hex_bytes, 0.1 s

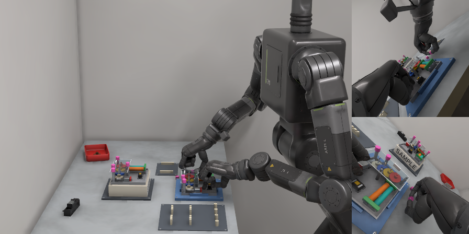R 56 744 1925, -7 100 -1, -99 -7 -15, 1, tips 18 35 106, 18 57 108, 7 44 67, -10 40 60, -21 39 54. L 95 732 1782, -54 82 17, 71 56 -43, 0, tips 21 -44 80, 18 -47 124, 6 -44 74, -10 -40 66, -22 -39 59. Base. Camera 762, 0 27 96, 100 0 0

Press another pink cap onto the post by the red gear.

800800800800800800FEC8008008008008008008018007E9800800800800800800800800800800800800FFF800800800800800800800800800800800800800800800800800800
